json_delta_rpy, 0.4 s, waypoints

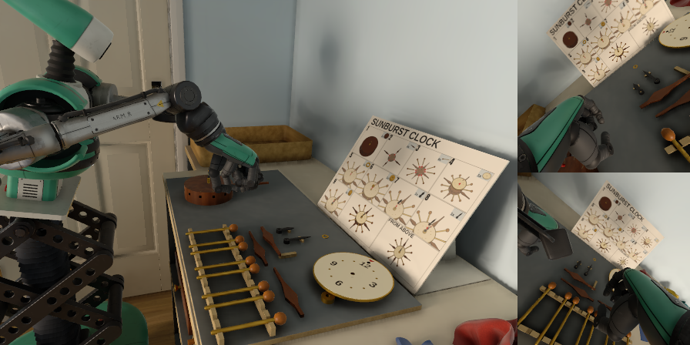R 441 -404 165, -1 0 -100, 100 0 -1, 8, tips 18 31 106, 18 63 108, 6 44 74, -10 40 66, -21 39 59. L 508 -207 83, 0 1 -100, -100 0 0, 7, tips 17 -31 107, 18 -63 108, 6 -44 75, -10 -40 66, -22 -39 59. Base. Camera 274 -1050 457, 29 89 -34, 95 -30 3

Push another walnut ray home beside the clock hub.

{"right": {"position": {"x": -0.1, "y": -0.7, "z": -0.4}, "rotation": {"roll": 0.1, "pitch": 0.0, "yaw": 0.0}, "index": {"index_x": -0.2, "index_y": -0.6, "index_z": -0.1}, "middle": {"middle_x": 0.0, "middle_y": 0.1, "middle_z": -0.2}, "ring": {"ring_x": 0.0, "ring_y": -0.1, "ring_z": 0.0}, "little": {"little_x": 0.2, "little_y": 0.0, "little_z": 0.0}}, "left": {"position": {"x": 0.0, "y": -0.7, "z": -0.2}, "rotation": {"roll": 0.1, "pitch": 0.0, "yaw": 0.0}, "thumb": {"thumb_x": 0.0, "thumb_y": -0.1, "thumb_z": 0.0}, "index": {"index_x": 0.0, "index_y": -0.1, "index_z": 0.1}, "middle": {"middle_x": 0.0, "middle_y": 0.0, "middle_z": 0.1}, "ring": {"ring_x": 0.0, "ring_y": -0.1, "ring_z": 0.1}, "little": {"little_x": 0.2, "little_y": 0.0, "little_z": 0.0}}, "base": {"forward": -1.0, "left": -45.2, "turn_left": 0.0}}
